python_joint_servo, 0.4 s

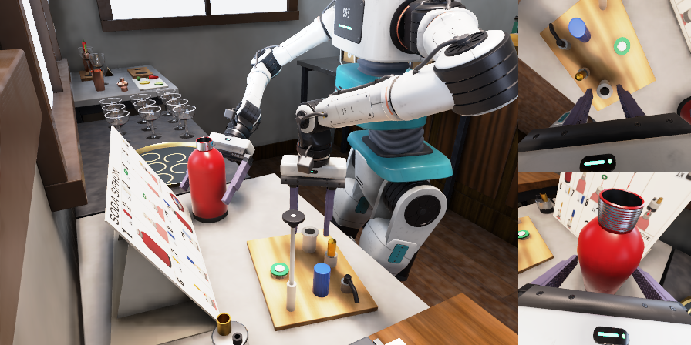R joints 57 20 -94 90 -161 30 -130, 526 106 815, 51 63 -59, 78 -63 0, 128. L joints 83 73 -116 131 66 -67 136, 295 294 808, 0 0 -100, 95 -30 0, 58. Torso joints 388. Base. Camera 487 972 1295, -11 -89 -45, -99 13 -2
right.servo_j([1.000, 0.353, -1.634, 1.565, -2.813, 0.531, -2.268])
right.gripper.move(0.128)
left.servo_j([1.452, 1.270, -2.028, 2.284, 1.150, -1.174, 2.375])
left.gripper.move(0.058)
torso.move(0.388)
base.move(0.000, 0.000, 0.000)

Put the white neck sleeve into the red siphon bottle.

right.servo_j([1.000, 0.353, -1.634, 1.566, -2.815, 0.531, -2.267])
right.gripper.move(0.088)
left.gripper.move(0.018)
